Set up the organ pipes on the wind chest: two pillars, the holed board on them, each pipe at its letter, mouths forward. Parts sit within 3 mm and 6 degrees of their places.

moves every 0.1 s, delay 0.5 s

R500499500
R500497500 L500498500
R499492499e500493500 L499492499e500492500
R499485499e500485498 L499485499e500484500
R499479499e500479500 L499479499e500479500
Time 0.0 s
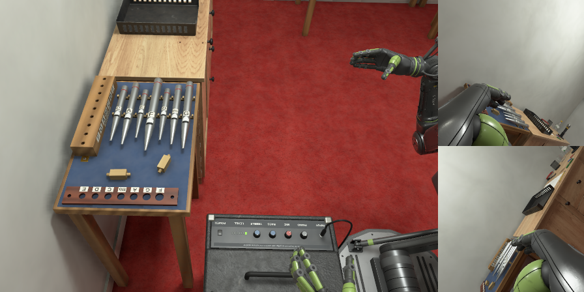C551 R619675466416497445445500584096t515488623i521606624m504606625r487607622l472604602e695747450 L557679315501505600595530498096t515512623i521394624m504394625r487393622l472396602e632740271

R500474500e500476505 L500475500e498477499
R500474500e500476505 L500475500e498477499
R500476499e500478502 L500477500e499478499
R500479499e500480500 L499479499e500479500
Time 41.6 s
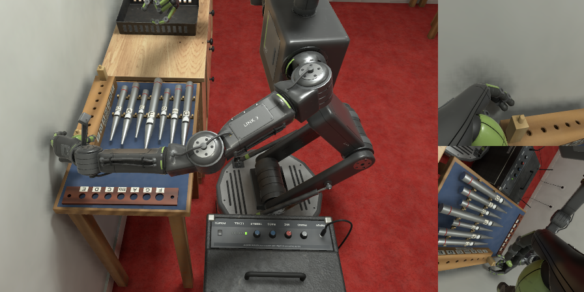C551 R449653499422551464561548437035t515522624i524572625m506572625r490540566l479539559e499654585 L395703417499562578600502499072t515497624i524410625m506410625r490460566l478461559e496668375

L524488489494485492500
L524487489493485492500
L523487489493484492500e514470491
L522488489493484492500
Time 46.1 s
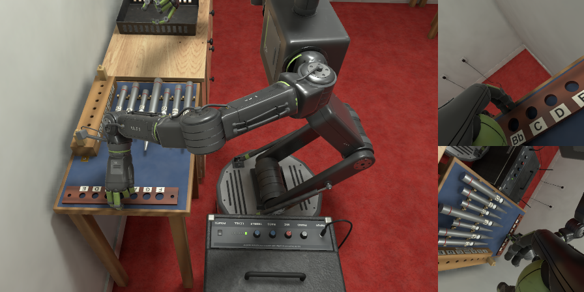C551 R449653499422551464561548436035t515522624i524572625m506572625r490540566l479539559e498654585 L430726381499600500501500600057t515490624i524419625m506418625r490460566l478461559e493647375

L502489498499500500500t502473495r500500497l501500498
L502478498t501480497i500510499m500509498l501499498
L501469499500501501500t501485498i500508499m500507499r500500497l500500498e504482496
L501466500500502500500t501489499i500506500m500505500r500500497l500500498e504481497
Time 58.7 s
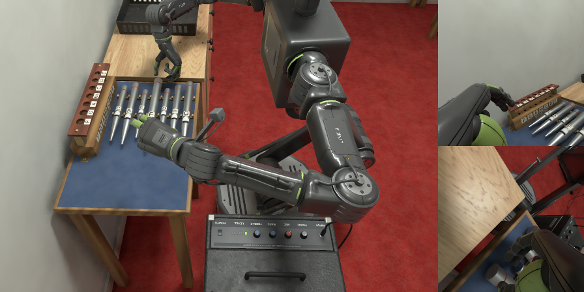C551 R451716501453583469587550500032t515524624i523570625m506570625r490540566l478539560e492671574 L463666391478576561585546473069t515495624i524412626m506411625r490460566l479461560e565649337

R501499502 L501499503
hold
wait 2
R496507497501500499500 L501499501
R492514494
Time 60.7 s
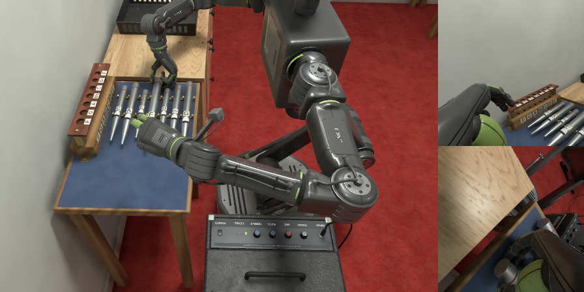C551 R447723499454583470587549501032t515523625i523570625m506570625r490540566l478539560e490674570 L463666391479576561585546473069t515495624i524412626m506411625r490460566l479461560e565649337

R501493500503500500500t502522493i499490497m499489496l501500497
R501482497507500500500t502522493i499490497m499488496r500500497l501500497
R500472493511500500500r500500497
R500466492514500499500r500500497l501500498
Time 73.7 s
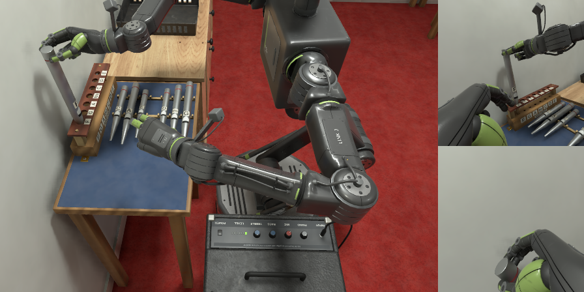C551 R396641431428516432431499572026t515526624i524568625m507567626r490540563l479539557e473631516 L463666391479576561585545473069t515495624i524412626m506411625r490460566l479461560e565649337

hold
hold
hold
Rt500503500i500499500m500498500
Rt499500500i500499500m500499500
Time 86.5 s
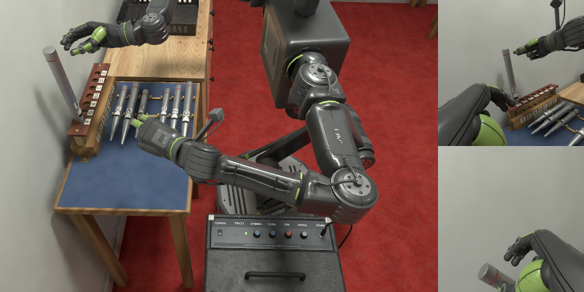C551 R407643441426517435435509576030t515525624i524570625m506570625r490541566l478539559e473631526 L463666391479576561585545473069t515495624i524412626m506411625r490460566l479461560e565649337

R524517517491510487500e502492504
R524517517491510488500e502493505
R524518517491510488500e501497506
R524517517490510488500e502493508
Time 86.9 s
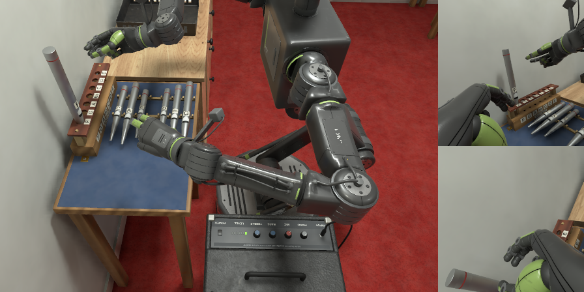C551 R418652448421522443451531581029t515525624i524569625m506569625r490540566l479539559e472634528 L463666391479576561585546473069t515495624i524412626m506411625r490460566l479461560e565649337

R524517516490510488500e504487508
R524517516491509488500e505486508
R523517517491509487500e503494511
R523517518491510487500
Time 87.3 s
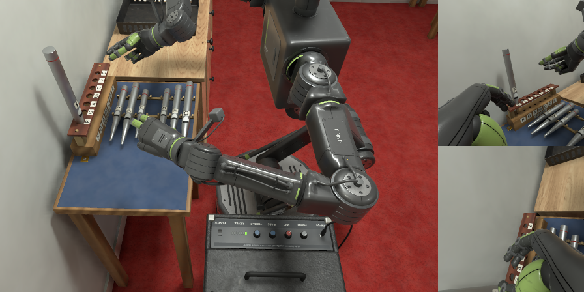C551 R428660456417530452471549582029t515525624i524569625m506569625r490540566l479539559e473632531 L463666391479576561585545473069t515495624i524412626m506411625r490460566l479461560e565649337

R523518518491510488500
R523518517491510488500
R523517517491510488500
R523517518491510488500
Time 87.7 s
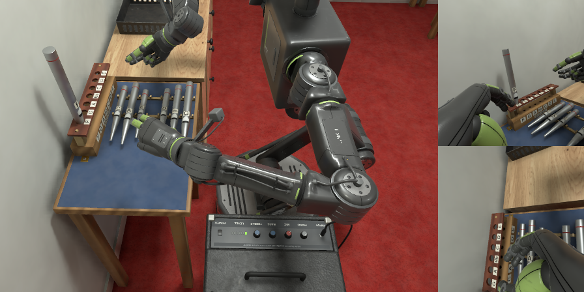C551 R438668463417539460493564576029t515525624i524569625m506569625r490540566l479539559e475627535 L463666391479576561585545473069t515495624i524412626m506411625r490460566l479461560e565649337

R523517518491510487500
R523517518490510487500
R523518517490509488500
R522518518491509488500
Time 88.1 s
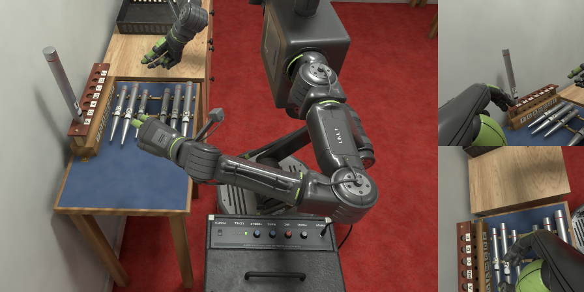C551 R448677471419549466517573566029t515525624i524569625m506569625r490540566l479539559e475631541 L463666391479576561585545473069t515495624i524412626m506411625r490460566l479461560e565649337

R522517518491510488500
R523517518491510488500
R523518518491510488500
R522518518491510488500
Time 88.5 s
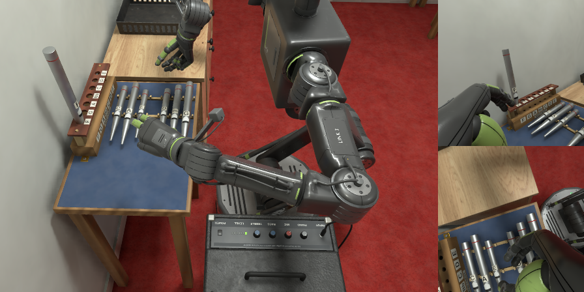C551 R458685478425559471540576550029t515525624i524569625m506569625r490540566l479539559e476638550 L463666391479576561585546473069t515495624i524412626m506411625r490460566l479461560e565649337

R522518518491509488500
R522518518491509488500
R521519518491510488500
R514523515493508491500
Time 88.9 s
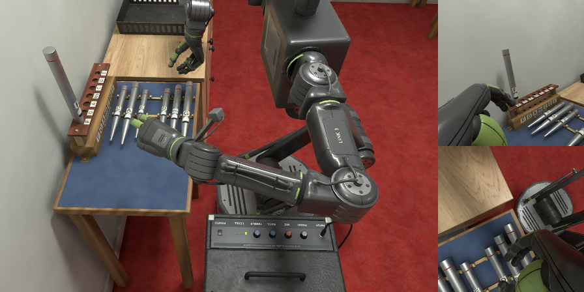C551 R469693486432568472560573532029t515525624i524569625m506569625r490540566l479539559e480646561 L463666391479576561585546473069t515495624i524412626m506411625r490460566l479461560e565649337

R507527511495505494500
R501526506
R497522502
R497513500
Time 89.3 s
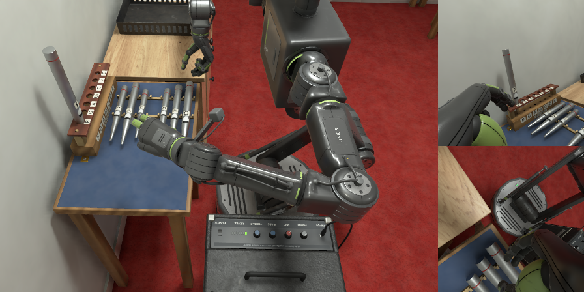C551 R479702493441576472576563512029t515525624i524569625m506569625r490540566l479539559e488653574 L463666391479576561585546473069t515495624i524412626m506411625r490460566l479461560e565649337

hold
hold
hold
R496506499
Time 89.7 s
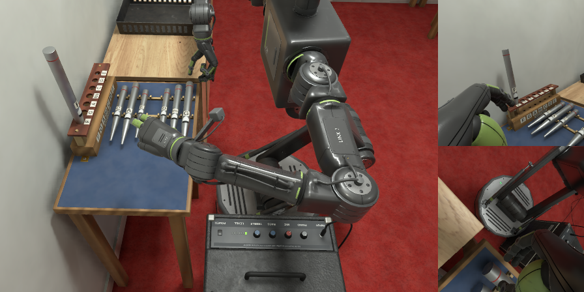C551 R483713498447579470583556501029t515525624i524569625m506569625r490540566l479539559e496660582 L463666391479576561585546473069t515495624i524412626m506411625r490460566l479461560e565649337

R491513496499500500500
R490515495
R491512495
R495507498
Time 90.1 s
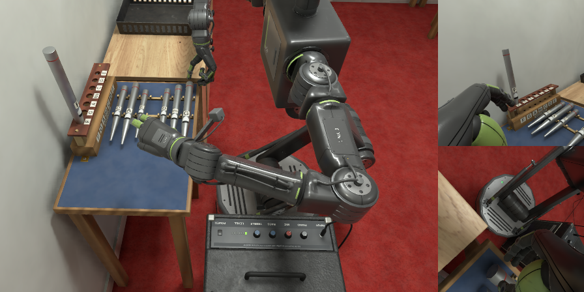C551 R482717498447579470583556501029t515525624i524569625m506569625r490540566l479539559e496662582 L463666391479576561585546473069t515495624i524412626m506411625r490460566l479461560e565649337

hold
hold
Ri500501500
Ri500502500
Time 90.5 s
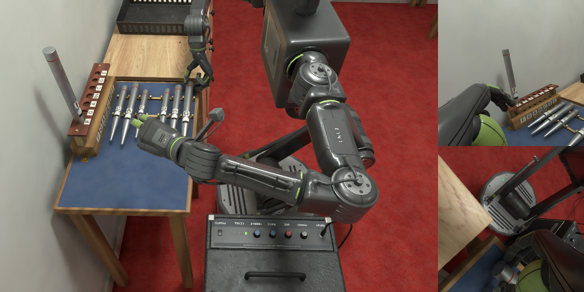C551 R478722496447579470583556500029t515525624i524569625m506569625r490540566l479539559e495664580 L463666391479576561585545473069t515495624i524412626m506411625r490460566l479461560e565649337

hold
Rt500505500i500497500m500495500
hold
Rt500505500m500495500
Rt500502499i500501500m500499499
Rt501510497i499497499m500496498r500500498l500500499
Rt502518495i499493498m500493497r500500497l500500497
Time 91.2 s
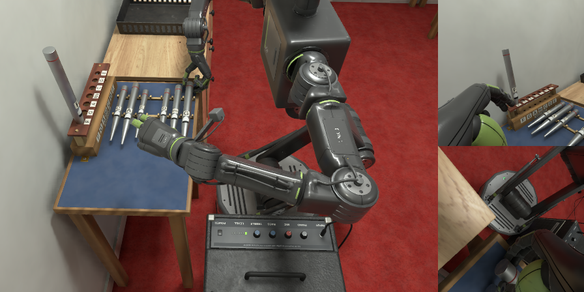C551 R477723495447579470583556500029t515525624i524568625m506569625r490540566l479539559e494665579 L463666391479576561585546473069t515495624i524412626m506411625r490460566l479461560e565649337

Rt502522493i499490497m500490496
Rm499489496r500500497
R501494499502499500500r500500497l501501498
R501484496507499499500l501501498
R501474494512500499500r500500497l501501498
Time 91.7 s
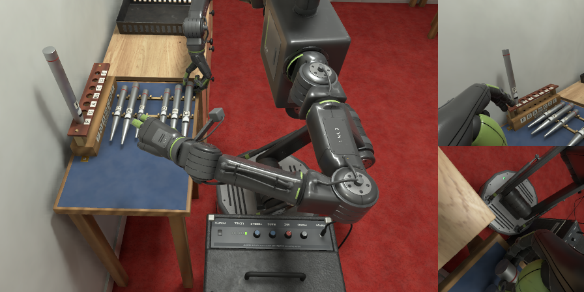C551 R477723495447579470583556500025t515527624i524567625m506567625r490540566l479539559e494665579 L463666391479576561585546473069t515495624i524412626m506411625r490460566l479461560e565649337

R501467492515500500500l500500498
R498465490516498500500m500489496r500501497l500500498
R492465489516496501500
R485467488515493502500r500501498l500501498e479472461 Le500501500
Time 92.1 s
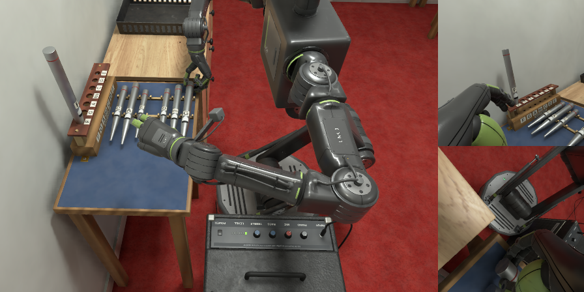C551 R477722495447579470583556502023t515529624i524566625m506566625r490540562l479540556e494665579 L463666391479576561585546473069t515495624i524412626m506411625r490460566l479461560e565649337

R479470487513489503500e485464464
R476472486512487504500e490459466 Le500500500
R476472484511486504500r500501499l500501499e494457466
R478473482511486505500e498455464
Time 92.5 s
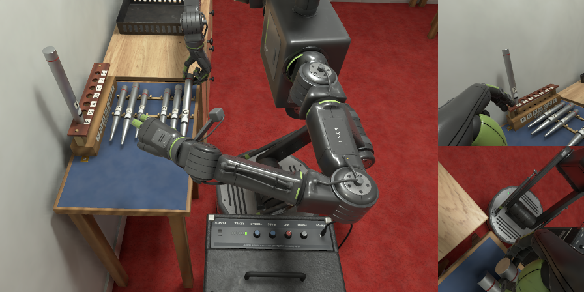C551 R477710492448584487583554515022t515529624i524566625m506566625r490540559l479540553e482657565 L463666391479576561585545473069t515495624i524412626m506411625r490460566l479461560e565649337

R480476480511486506500e502459462
R482475478510486506500r499501499e507459461
R485476477510486506500e509464462
R487476476510486507500e508475464
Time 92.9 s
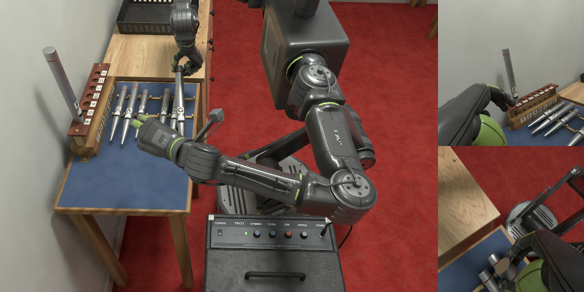C551 R468697487445584497577552538022t515529624i524566625m506566625r490541557l478541552e475643549 L463667391479576561585545473069t515495624i524412626m506411625r490460566l479461560e565650337

R489478475509486508500e507484466
R493480476508487508500e510483468
R499480476508487509500e513482470
R504480477507487511500
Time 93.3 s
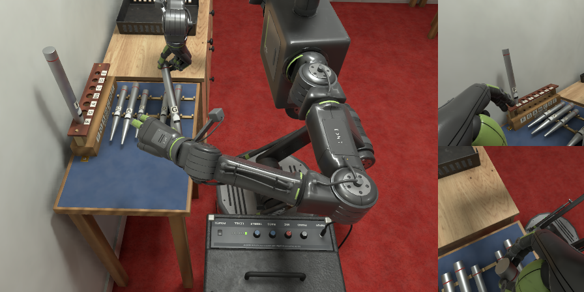C551 R458686478439580499562548561022t515529624i524566625m506566625r490542556l478542551e476624533 L463667391479576561585545473069t515495624i524412626m506411625r490460566l479461560e565650337

R508482479506487512500e507495479
R510484481506487512500e501504483
R512486482506487512500e500507483
R513486482505488513500t501519494r500501500e506500482
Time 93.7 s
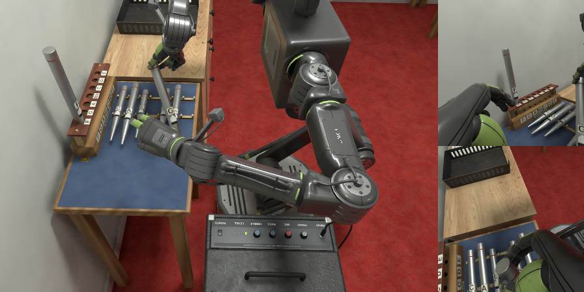C551 R452676467432573497543544579022t515529624i524566625m506566625r490542556l478542551e479614518 L463666391479576561585545473069t515495624i524412626m506411625r490460566l479461560e565649337

R515486482505487513500e511493481
R514483482506487512500
R510478482506487511500
R505474484506486510500
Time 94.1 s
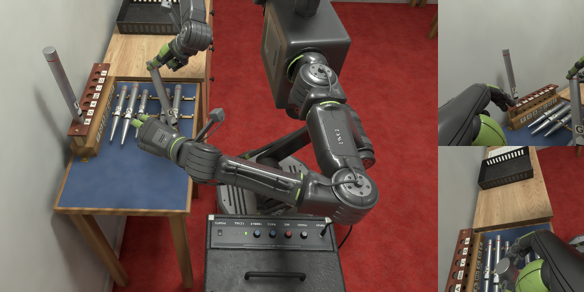C551 R454668456422561489518540590022t515529624i524566625m506566625r490542556l478542551e483611509 L463666391479576561585546473069t515495624i524412626m506411625r490460566l479461560e565649337

R502470485506486510500
R500467485507486509500
R499466485507486509500
R491466488507486509500e505490508
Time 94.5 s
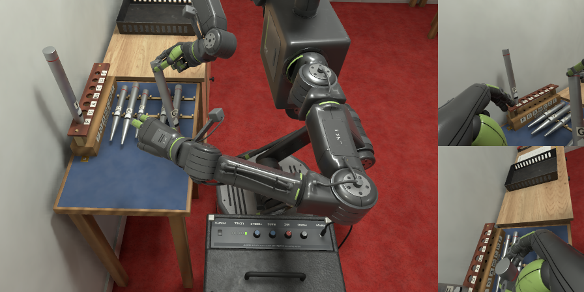C551 R459661447415548477493533594023t514529624i524566625m506566625r490543556l478542551e486609501 L463666391479576561585546473069t515495624i524412626m506411625r490460566l479461560e565650337

R479466492506486509500e494498516
R466470500505489507500e485507523
R456478508504493505500e482513526
R451484512502495503500e485512525
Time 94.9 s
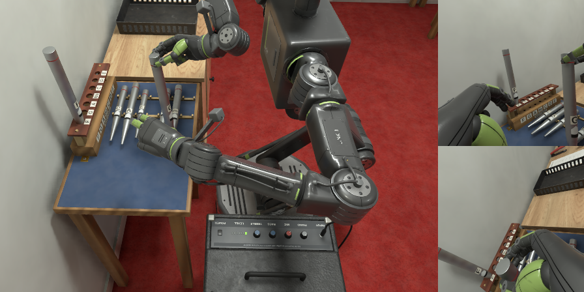C551 R460649439415538464469520593022t514529624i524566625m506567625r490543556l478542551e492602499 L463666391479576561585546473069t515495624i524412626m506411625r490460566l479461560e565650337

R450485513502496502500
R451485514502497502500
R451486514502497502500e490511517
R452488513501497502500
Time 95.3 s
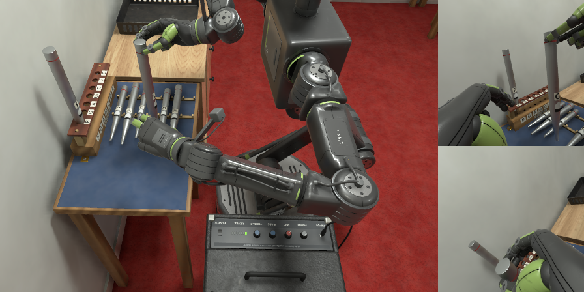C551 R452635434419533451450506586022t514529624i524566625m506566625r490543556l478542551e491600506 L463666391479576561585546473069t515495624i524412626m506411625r490460566l479461560e565649337

R453491512500497502500
R457496509500498502500
R462503504499499502500
R470506501
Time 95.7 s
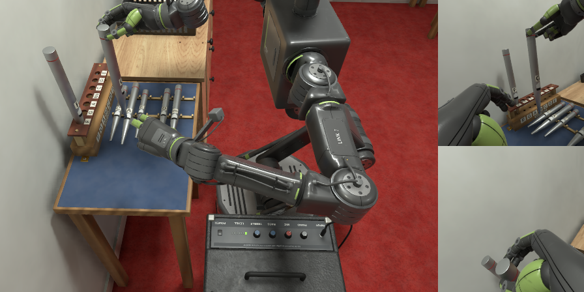C551 R429628439421532447445501583022t514529624i524566625m506566625r490543556l478542551e486604517 L463666391479576561585546473069t515495624i524412626m506411625r490460566l479461560e565649337

R480506499
R489502499t503519494
R497500500
hold
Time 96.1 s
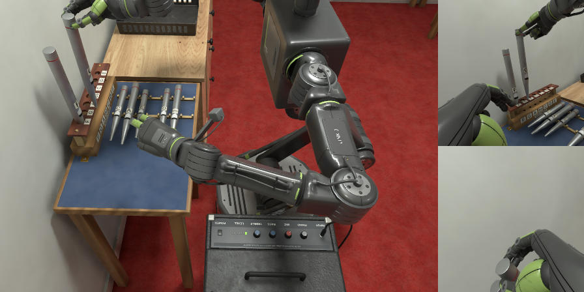C551 R409625443423532445441498581022t514529624i524566625m506566625r490543556l478542551e482610522 L463666391479576561585545473069t515495624i524412626m506411625r490460566l479461560e565649337

hold
hold
R500501500500503498500
R500503498501505497500
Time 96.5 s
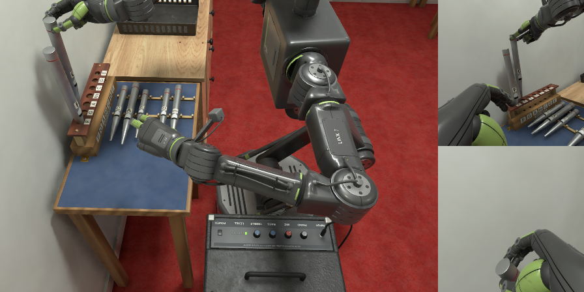C551 R398627442423530444441498581022t514529624i524566625m506566625r490543556l478542551e480614519 L463666391479576561585545473069t515495624i524412626m506411625r490460566l479461560e565649337

R502506498502504498500
R502509501
R501506502
hold
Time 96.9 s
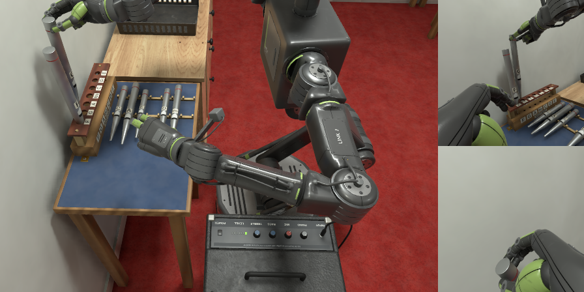C551 R398627442423530445441498581022t515529624i524566625m506566625r490543556l478542551e480614518 L463666391479576561585546473069t515495624i524412626m506411625r490460566l479461560e565649337

hold
hold
R502511501
R502523501500499500500
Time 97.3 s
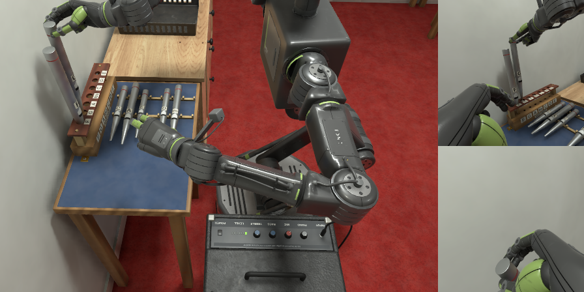C551 R398631442421534449445498584022t515529624i524566625m506566625r490543556l478542551e479615515 L463666391479576561585546473069t515495624i524412626m506411625r490460566l479461560e565649337

R501527502
R500524502500499500500
R501518501
R501511500
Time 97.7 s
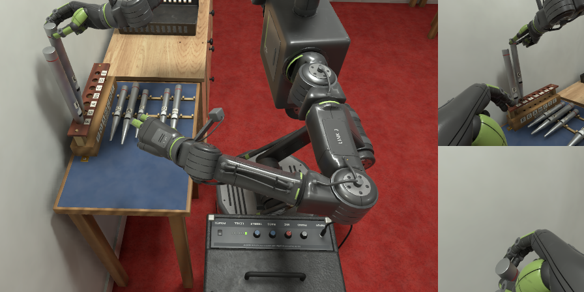C551 R398631442421533449445498584022t515529624i524566625m506566625r490543556l478542551e479616515 L463666391479576561585546473069t515495624i524412626m506411625r490460566l479461560e565649337

R501504500
hold
hold
hold
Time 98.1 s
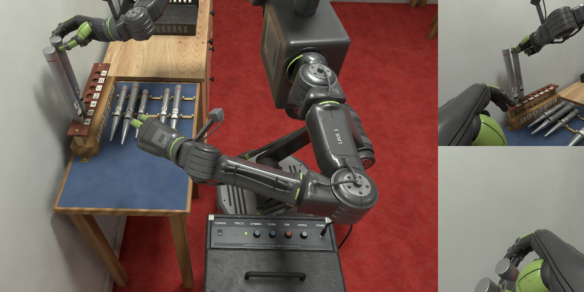C551 R398642442422534448444498583022t515529624i524566625m506566625r490543556l478542551e477620516 L463666391479576561585545473069t515495624i524412626m506411625r490460566l479461560e565649337

hold
R501499502
hold
hold
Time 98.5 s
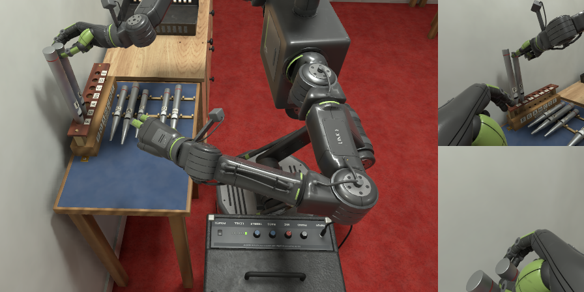C551 R398645441422534448444498583022t515529624i524566625m506566625r490543556l478542551e477621516 L463666391479576561585546473069t515495624i524412626m506411625r490460566l479461560e565649337

hold
R500500501501500499500t502515496i499494499m500491496
R500501499t501511497i499496499m500493497
R500502498501500499500t501509498i499497499m500494497
R500502499t501507499i500497500m499495498
R500501500t501506499i500498500
R501500501t501506499m500496499
R501500502t501505499m500496499r500499501l501499501
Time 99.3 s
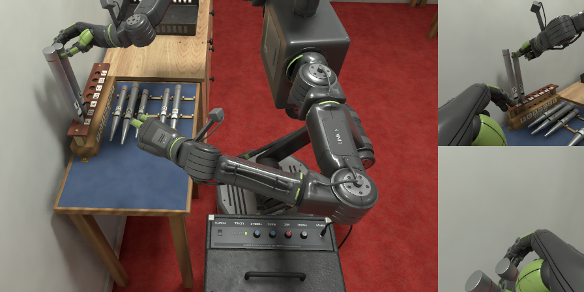C551 R398646442422535448444498583023t515529624i524566625m507566625r490543556l478542551e477621515 L463666391479576561585546473069t515495624i524412626m506411625r490460566l479461560e565649337

Ri500499500r500499502l501499502
Rt500505499
Rm500497499r500500502l500499502
Rt500504499
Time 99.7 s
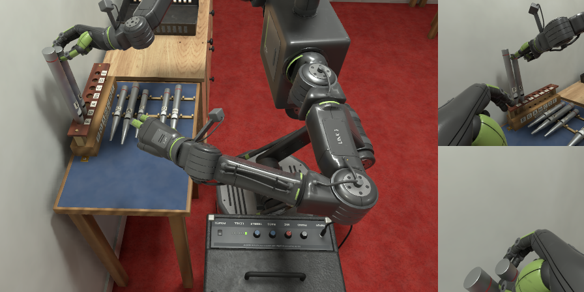C551 R397647440422536448444498583024t515527624i524567625m506566625r490543556l478542551e477622514 L463666391479576561585545473069t515495624i524412626m506411625r490460566l479461560e565649337

hold
Rt500502500i500499500m500498500
Rt500501500i500501500m499500500r500500499l500501499
Rt500498500i500502500m500502500
Rt500496500i500504500m500504500
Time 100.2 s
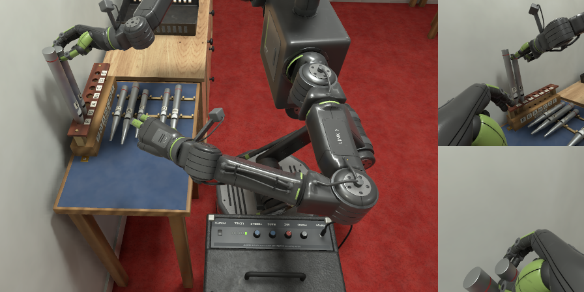C551 R397647441422536448444498583025t515527625i524567625m506566625r490542559l478541553e476622514 L463666391479576561585546473069t515495624i524412626m506411625r490460566l479461560e565649337

hold
Rm500502500r500500502l500500501
Rr500498503
Rr500498504l501498504
R502498502r500498504l501499503
R504497503l500500503
R507494506r500500502l500500502
R510492508r500500502
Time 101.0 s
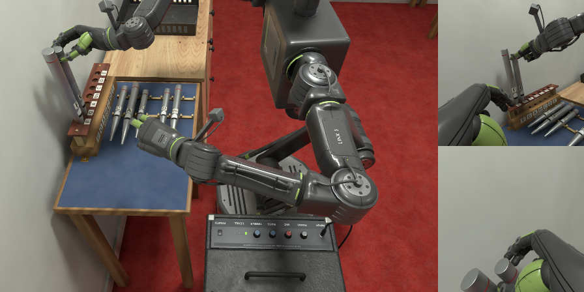C551 R397648441422536448444498583033t515523625i524571626m506570625r490542559l478541553e476622514 L463666391479576561585545473069t515495624i524412626m506411625r490460566l479461560e565649337

R512491509
R512490510l500500501
R510492508r500501501
hold
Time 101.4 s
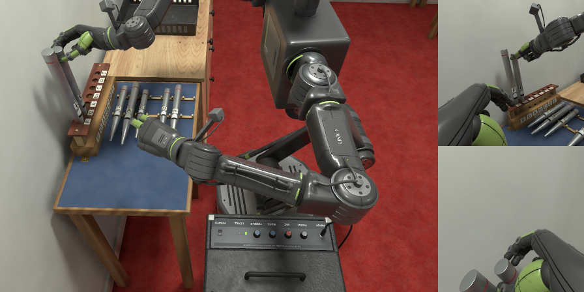C551 R398647441422536448444498583033t515523625i524571626m506570625r490540563l478540557e477622515 L463666391479576561585546473069t515495624i524412626m506411625r490460566l479461560e565649337

hold
Rl501499501
hold
hold
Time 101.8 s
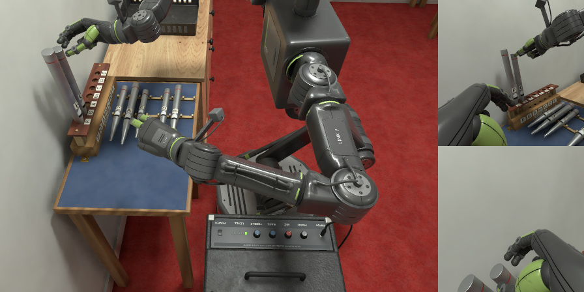C551 R403644445422536448444498583033t515523625i524571626m506570625r490540565l478540558e478618520 L463666391479576561585546473069t515495624i524412626m506411625r490460566l479461560e565649337

R504504505497503497500t500502500i500499500
R507509510494507494500t500506499i499497500m500498500r500500499l500500499
R509514513492509492500t500502500i500499500m500499500r500499500l501500500
R510517515491510491500t500505499i500497499m500498499r500500499l500500499
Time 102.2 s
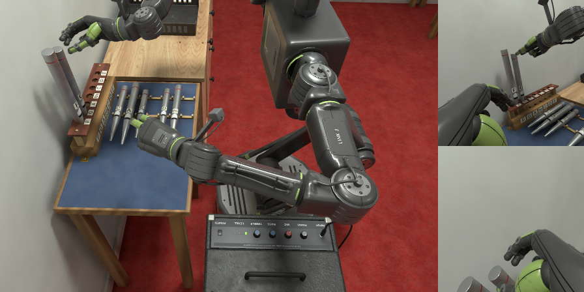C551 R403643445422536448444498583033t515523625i524571626m506570625r490540566l479539559e478618520 L463666391479576561585545473069t515495624i524412626m506411625r490460566l479461560e565649337

R510518516490511490500t500499500i500499500m500499500r500500501l500500501
R510518516489511490500
R510518516489511489500
R510518516490511489500
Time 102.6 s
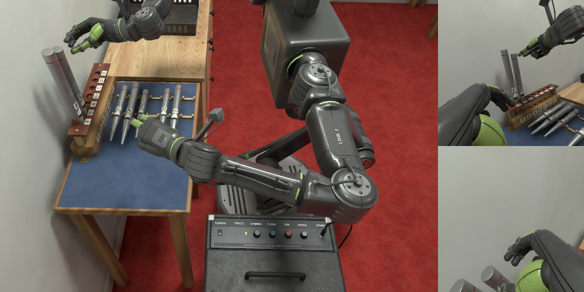C551 R405646448421538452450506586029t515526624i523569626m506570625r490540566l479539559e477619520 L463666391479576561585546473069t515495624i524412626m506411625r490460566l479461560e565649337

R510517515490511490500
R510517515489511490500
R510517516489511490500
R509518516490511490500
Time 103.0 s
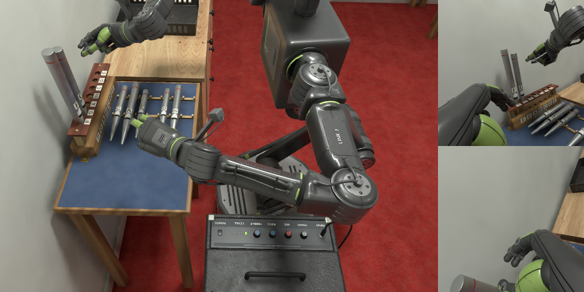C551 R409656455420543459469529591028t515526624i523568626m506568625r490540567l479539560e475623523 L463666391479576561585546473069t515495624i524412626m506411625r490460566l479461560e565649337

R509518516490511489500
R510518516490511489500
R510517516490511490500
R509517516489510490500
